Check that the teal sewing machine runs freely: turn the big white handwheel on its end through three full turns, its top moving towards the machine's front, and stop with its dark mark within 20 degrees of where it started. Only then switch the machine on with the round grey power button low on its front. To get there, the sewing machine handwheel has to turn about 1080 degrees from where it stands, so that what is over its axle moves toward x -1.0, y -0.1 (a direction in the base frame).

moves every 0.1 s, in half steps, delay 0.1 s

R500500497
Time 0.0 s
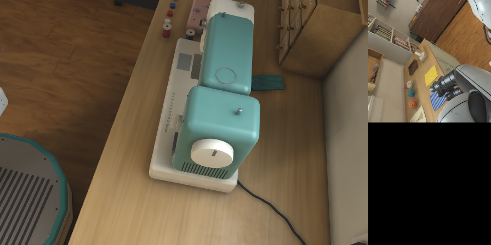C557 R443597366590512458457543421136t521485675i530648677m506649678r482650673l460647646e363554329

R507498495502502507500
R517496491505506515500
R531496485508508527500
R546498477513510539500
R558498469519510550500
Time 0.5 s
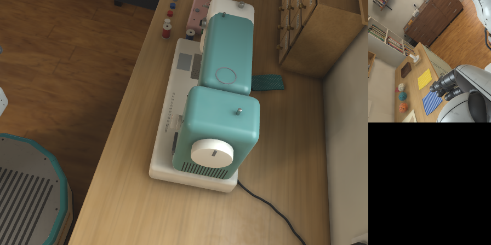C557 R448597364585528455447539425136t521484675i530648677m506649678r482650673l460647646e362553331

R566500463525508553500
R569502458529504551500
R570504456534500545500
R570508453538498541500
R570512450541494535500
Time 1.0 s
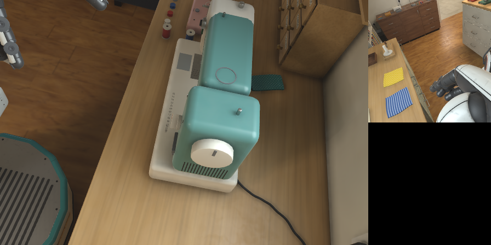C557 R466601354557574465427527437136t521484675i530648677m506649678r482650673l460647646e365552342

R574514446545488531500
R574516443548486525500
R577520437550484522500
R578526433553482513500
R578532430557480506500
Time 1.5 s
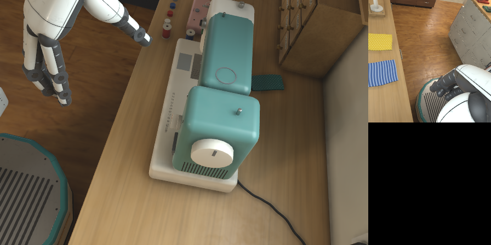C557 R488608340532594515425535443136t521484675i530649677m506649678r482650673l460647646e387553347

R579536426559478500500
R582542423563478493500
R578544425563478485500
R572544428564480478500
R566546431564482472500
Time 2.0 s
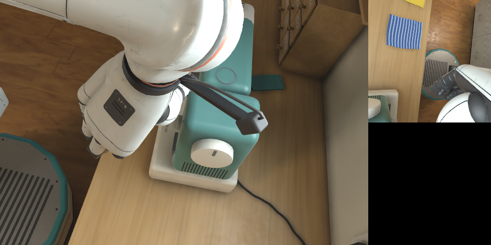C557 R507617325526570566437564456136t521484675i530649677m506649678r482650673l460647646e408561335

R560546435562486468500
R554544441558492466500
R546540450551496468500
R535530465540498471500
R525520476530500479500
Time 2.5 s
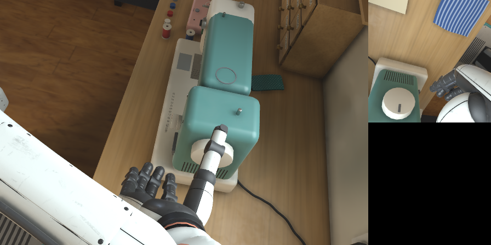C557 R524627310527515595464593495136t521484675i530649677m506649678r482650673l460647646e427583308

R514512485521502486500
R505508494
hold
hold
hold
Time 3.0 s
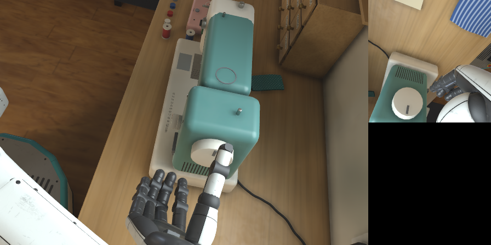C557 R526628307528505596470595504136t521484675i530649677m506649678r482650673l460647646e428587305

hold
hold
R496498504
hold
R497498503
hold
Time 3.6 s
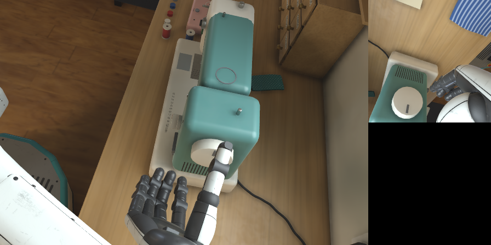C557 R526628308529505596469595504136t521484675i530649677m506649678r482650673l460647646e428586306

R499498501
Rt500501500i500499500m500498500r500498500l500499501
R503510503500502503500t500507501i500493501m500493500r500493500l500495503
R512524505499504510500t500512501i500488501m500488500r500488500l500492504
R520538510499506518500t500515501i500486500m500488500r500488500l500493504
R528548517500508524500t500513500i500488500m500488500r500488500l501493503
R528548526500510527500t500502500i500499500m500499500r500494500l501494503
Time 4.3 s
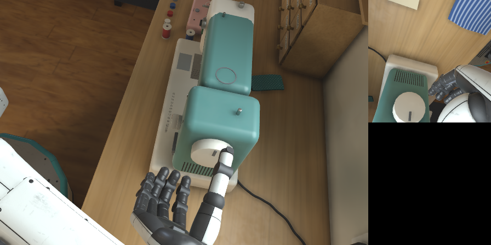C557 R530635309531509595460591505113t522500677i530632678m506635678r482636673l460638650e433592305

R523538532498510526500t500510501i500495501m500496500r500494500l500493503
R515524531498510523500t500503500i500496500m500496500r500497500l500495502
R511512529499508518500i500497500l500499501
R507508525498506514500t500502500r500499500l500499500
R505504521499504510500t500513500i500495500m500496500
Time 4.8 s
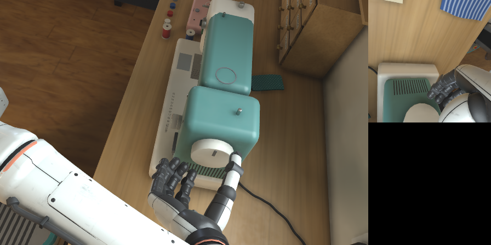C557 R535643316536517592443581508100t522507677i530627678m506629678r482629673l461631654e437596308

R501500514500502506500t500499500i500500499m500498500
R499500510500500506500i500501500
R499498504500500503500m500501500
hold
R499498501
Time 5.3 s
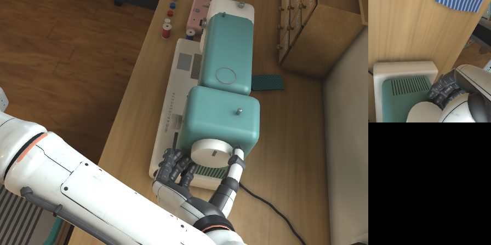C557 R536645320537520591437577509099t522507677i530627678m506627678r482628673l462625656e438597309

hold
Rt500501500m500498500r500498500l499502499
Rt500507500i500494500m500493500r500493500l499499500
R497496500500500497500t500511500i500489500m500489500r500489500l499500499
Ri500490500m500495500r500495500
Rt500503500i500496500m500495500r500495500
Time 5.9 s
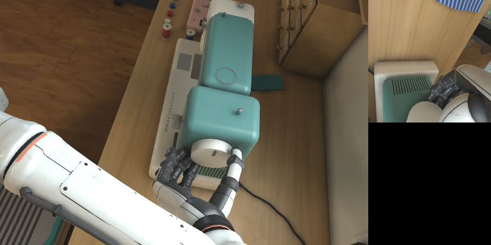C557 R536644320537519591438578509082t522515677i530618678m506618678r482619673l462619657e438597309

Rm500499500r500495500l499503498
R497500500500500497500t500509499i500495499m500497499r500495500l499497498
Rt501519498i500491499m500496499
R497498500500500497500t501519498i500491499m500495499
R497500500498498485500i500490500m500494500r500498500l499499499
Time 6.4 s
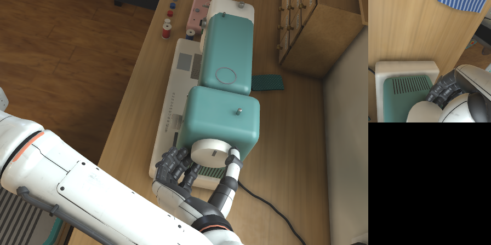C557 R536644320537518591439579509077t522517677i530616678m506616677r483614673l462615656e438596309

R497502500496496469500t500512499i500492500m500495500r500496500l500497500
R496502499494496451500t500509500i500494500m500496500
R497502500493494434500t500507500i500496500m500497500
R497502500491492427500t500505500i500497500m500498500
R499502499487492423500t500505500i500498500
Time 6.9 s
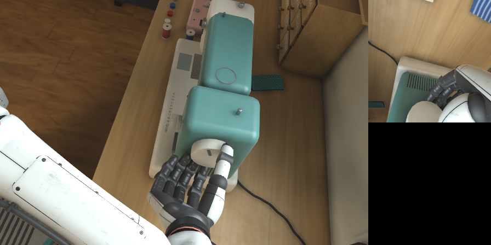C557 R536644320537505593478598504078t522516677i530615678m506615678r483610673l461613655e429584311

R500500500485492419500t500504500
R500500500484492417500i500499500m500499500
R500498500484494423500
R499498499484496426500i500498500
R500498500483496424500t499505500
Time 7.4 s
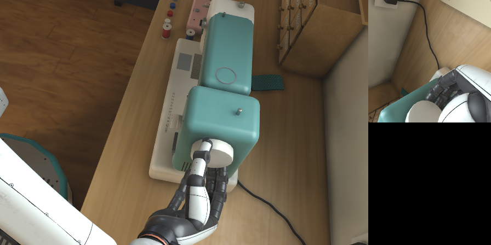C557 R537644320525492596553585494079t522516677i530616678m506616678r483610673l461613655e422576312

R499496501481496429500t499506500i499497500
R497496500481496429500
R497496500481498426500m500498499
R499496501481500426500t499504499m500497499
R497496500480500427500
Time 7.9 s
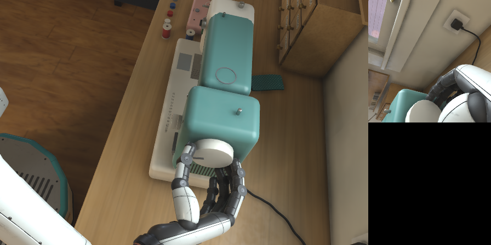C557 R536644320515495599595528487078t522517677i529616678m505616678r483610673l461613655e424580309

R497496500480500427500t500505500
R496496502480502424500
R494498500481502420500t500504500
R494498500483504421500
R496498502484504426500t499505500
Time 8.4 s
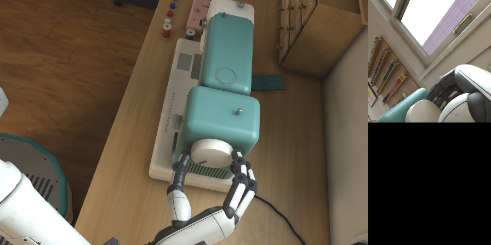C557 R536644320517506598585449488078t522516677i529616678m505616678r483610673l461613655e433594304

R496498502486504433500
R496500502489504447500
R497500500496502472500
hold
hold
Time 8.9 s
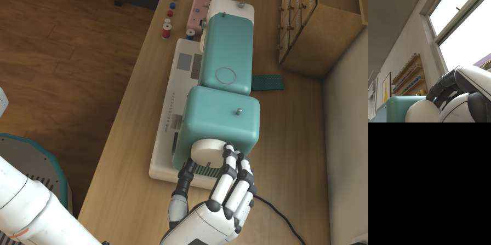C557 R535644320523507597559420492078t522516677i529616678m505615678r483610673l461613655e438603302

R497498500t499505500
Rt500502500i500499500m500499500
Rt500499500i500501500m500501500
R497498500500500503500r500501500l500501500
R497496497503498514500t500498500i500502500m500502500r500502500l500502500
R497496497508498527500t500497500i500502500m500502500r500503500l500503500
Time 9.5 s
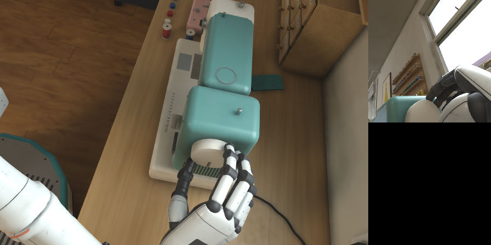C557 R535644320521506598563423491081t521515677i529617678m505617678r483611673l461614655e437602302

R500498497512496549500t500496500i500504500m500504500r500505500l500505500
R501498499516494569500t500492500i500508500m500509500r500515500l500514499
R501498499520496576500r500514500l500513499
R501498499519498577500
R500500500519500577500
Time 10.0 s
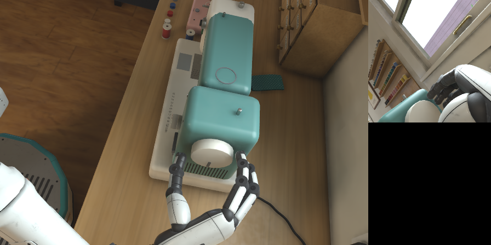C557 R535644319514501599594469487098t521506677i530626678m505626678r482626673l461629654e432593304

R500500500519500577500l500501500
R499500501519502574500
R499498501517504573500t500501500
R499500501517504573500
R499500501516504574500
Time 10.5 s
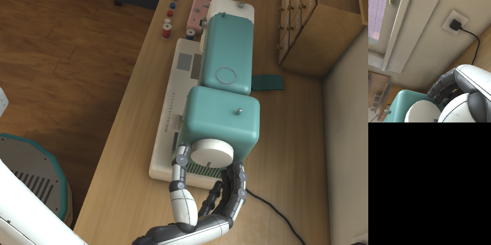C557 R536644319517492598590542488099t521506677i530626678m505627678r483627673l461630654e424581308

R497500503516506574500
R496498502516506574500
R497498503516506574500
R497496503515508579500
R496496504513508583500
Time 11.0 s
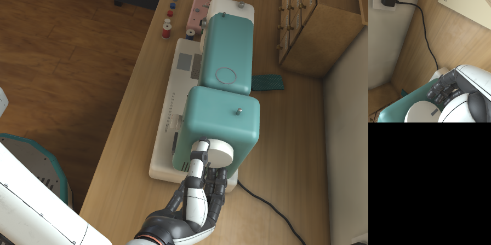C557 R536644319530493595538592495099t521506677i530626678m505627678r483627673l461630654e421576312

R497496503513508586500
R499496504512508582500
R500494506512506576500
R500494506510506572500
R500496506507504558500
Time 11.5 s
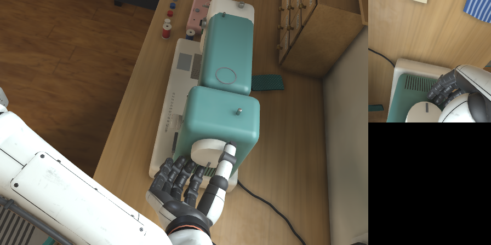C557 R536644319539512591461592505099t521506677i530626678m505627678r483627673l461630654e429584312

R502496507506502544500
R502498504507500525500
hold
hold
hold
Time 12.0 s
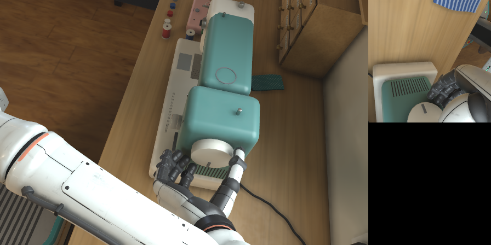C557 R536645320537521590436577508099t521506677i530626678m505627678r483627673l461630654e438597309

hold
hold
R497496500
hold
hold
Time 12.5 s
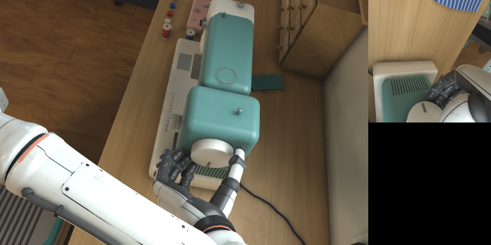C557 R536644320537520591437577509099t521506677i530626678m505627678r483627673l461630654e438597309

R497498500
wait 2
Rt500504500i500496500m500495500r500495500l500492501
Rt500509500i500491500m500489500r500489500
R497498500500500497500t500510500i500490500l500494500
Rt500505500i500498500m500499500r500496500l500498500
R497498500t500499500i500499500m500498500r500499500l500498500
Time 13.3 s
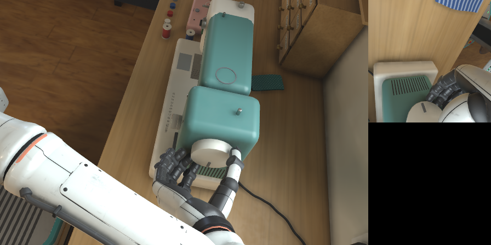C557 R536644320537519591438578509081t521515677i529617678m505617678r483617673l461621655e438597309

R497498500499500499500t500502500i500498500r500496500l500495500
R497498500500500497500t501513499i500492499m500495499r500499500l500499500
R497498503500500494500t501522498i500488499m500494499r500496500l500497500
R497500500498498485500
R497500500497496470500t500517498m500493499r500495500l500495500
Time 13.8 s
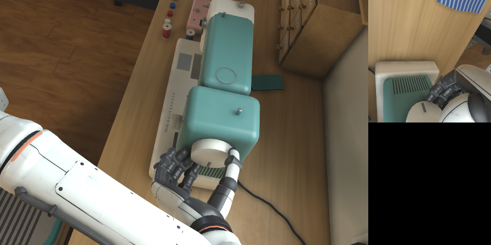C557 R536644320537517591443582508077t522517677i530615678m505615678r483613673l461616655e436594310

R497502500495494452500t500512499i500492500m501495500l500496500
R497502500492494435500t500508500i500494500m501496500
R497502500491492424500t500505500i500496500m500497500
R500502500488490416500t500504500i500497500
R500500500485492410500t499503500i500498500m500498500
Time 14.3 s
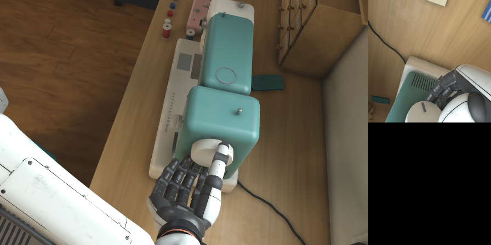C557 R536644320535500594494600502078t522516677i530615678m506615678r483610673l461612655e427581312

R500498500482494416500t499503500
R499498499483494421500
R497496500483494427500t500503500m500497499
R499496501483496427500t500504500
R499494501483496427500i499496500
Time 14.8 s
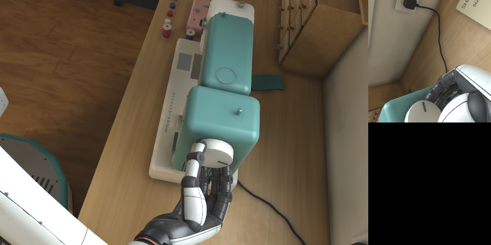C557 R536644320522492597566574491079t521516677i530616678m506616678r483610673l461612655e421577311

R497494500481498426500
R497494500480498424500
R497494500480498424500
R497494500480500424500t501504500i500495500
R494494500481502426500
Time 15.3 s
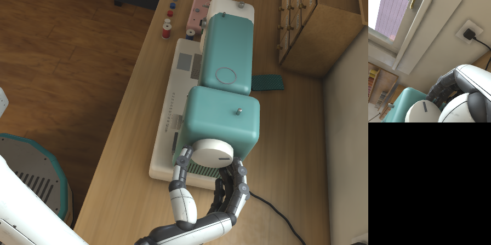C557 R536644320514499599599503486078t521517677i529616678m505616678r483610673l461612655e427584307

R494494500481502423500
R494496500481502420500
R493496502481504423500
R493496502483504424500
R494498500486504435500
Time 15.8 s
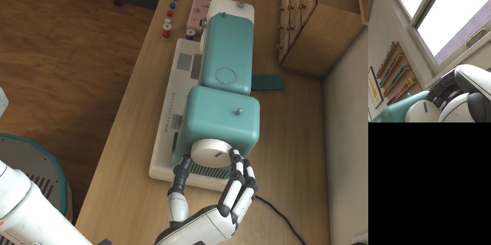C557 R535643320519507598579439489078t521516677i529616678m505616678r483610673l461612655e433595303

R494500500491502451500
R494498500498500476500
R497498500
R497498500503498500500
hold
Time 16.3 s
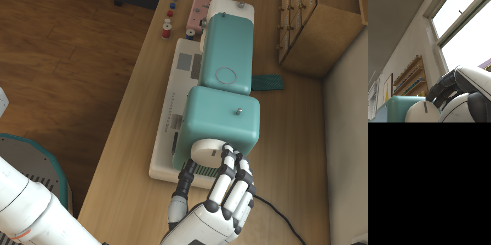C557 R535644320523507597557418492078t521516677i529615678m505615678r483610673l461612655e438604302

hold
Rt501503500i500498500m500498500
Rt500501500i500499500m500499500
R497496500500500503500t500499500i500501500m500501500r500501500l500501500
R497498500502500504500t500499500i500502500m500502500r500502500l500502500
R499498499503498514500t500498500i500502500m500502500r500503500l500503500
R499498499507498528500t500497500i500503500m500503500r500503500l500503500
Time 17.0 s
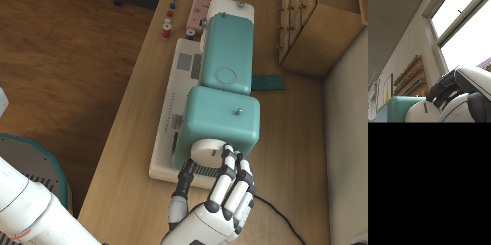C557 R535643320522506597558419492081t520514677i529617678m505617678r483611673l461613655e438604302

R499496499510496548500t501494500i500507500m500507500r500509500l500509500
R501498499517494567500t501493500i500508500m500509500r500515500l501511500
R501498499519496574500
R501500499519498577500
R500500500519498577500l500503499
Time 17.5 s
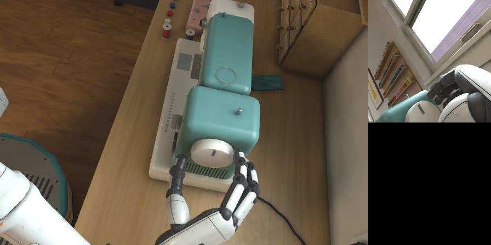C557 R535643319515502599590458488098t521507677i529626678m505626678r483626673l462626655e432593303

R500500500519500574500l499503499
R500500500517502573500
R499500501517502573500
R499500501516504572500
R499500501517504573500
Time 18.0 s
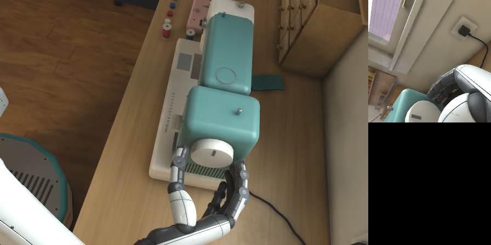C557 R536644319516493598592537488099t521506677i529626678m505627678r483627673l461629654e423580309

R497498503517506573500
R497500503516506572500
R497498503514506573500
R496498502513508574500
R497496503515508579500
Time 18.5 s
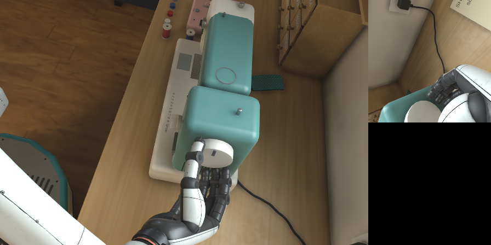C557 R536644319527492596551586493099t521506677i529626678m505627678r483627673l461629654e420576312

R497496506515508584500
R499496504514508589500
R499494504512508579500
R499496504510506569500
R499494504508504562500
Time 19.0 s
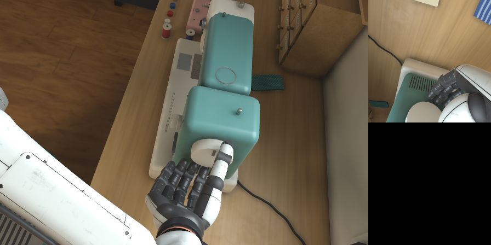C557 R536644319540510591467594504099t521506677i529626678m505627678r483627673l461629654e430585311

R500496506508502553500
R503496506506502538500
R502498504506500520500
hold
hold
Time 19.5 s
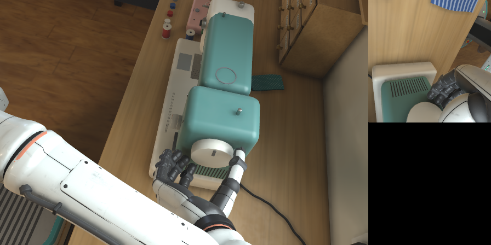C557 R536644319538522590435575509099t521506677i529626678m505627678r483627673l461629654e439597309

hold
Rt500502500i500499500m500497500r500497500l500493501
Rt500507500i500493500m500491500r500491500l500492501
R497498503500500497500t500510500i500490500m500489500r500489500l500493500
Rt500509500i500491500m500495500r500495500l500497500
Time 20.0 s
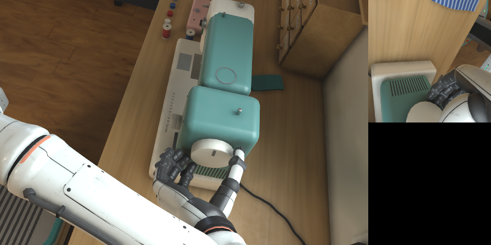C557 R536644320537520591435576509093t521509677i529624678m505623678r483623673l461622655e439598309

Rt500503500i500496500m500497500r500497500
R497498500499498499500t500498500i500500499r500497500l500498500
Rt500508499i500496499m500496499r500494500l500495500
R499498501500500494500t501518498i500491499m500495499
R497500500499498483500t501521498i500489500m500494499
